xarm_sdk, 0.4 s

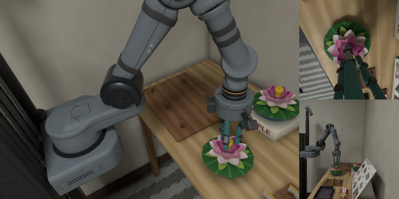R 472 -157 113, 0 0 -100, 88 48 0, 35. Base. Camera 107 -494 699, 27 73 -62, 88 -45 -15
arm.set_servo_cartesian([471.7, -157.0, 113.3, 179.9, -0.1, 118.8])
arm.set_gripper_position(233)
base.move(0.0, 0.0, 0.0)

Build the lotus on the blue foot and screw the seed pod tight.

arm.set_servo_cartesian([471.5, -156.7, 113.0, 180.0, -0.1, 118.7])
arm.set_gripper_position(1)
